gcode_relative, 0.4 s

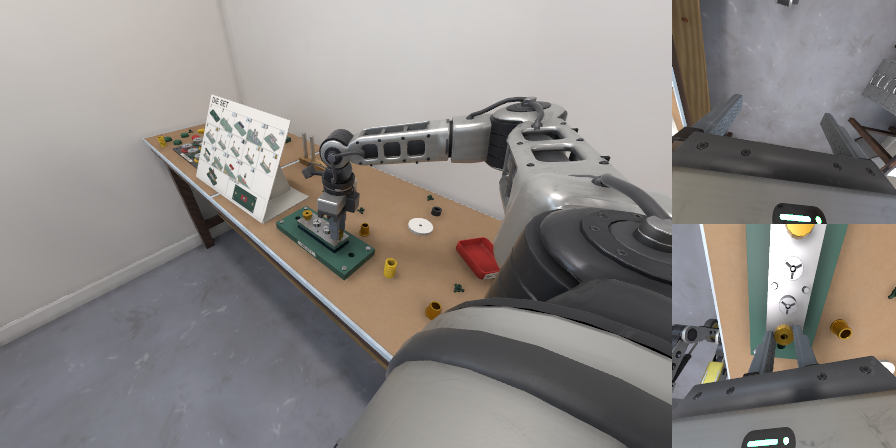R 417 -395 857, 0 0 -100, 34 -94 0, 26. L 450 187 1143, 0 0 -100, 0 100 0, 110. Base. Head -46 40. Camera 99 -61 1266, 53 -55 -64, -72 -70 0

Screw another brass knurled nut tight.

T1 G91 G1 X0.9 Y0.3 Z-0.2 A-0.2 B-0.3 C-48.1 S0.0
